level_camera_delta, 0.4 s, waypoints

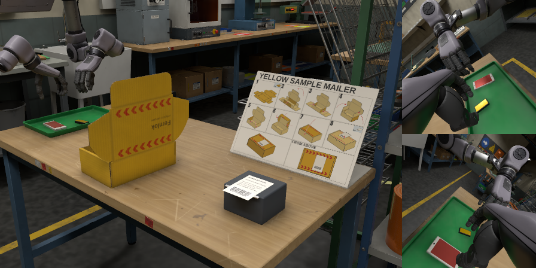R -593 400 1598, 2 100 2, 71 -3 71, 59, tips 14 10 125, 24 83 126, 5 84 126, -14 84 122, -36 85 110. L -480 400 1694, -1 100 -2, 53 2 85, 33, tips 15 -23 124, 23 -71 125, 5 -71 125, -13 -71 122, -33 -72 109. Base. Camera 1342, 0 33 94, 100 0 0

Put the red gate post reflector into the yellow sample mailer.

R499568499t500500500i500500500m500500500r500500500l500500500 L485535480500497500501t500500500i500500500m500500500r500500500l500500500 B499500500
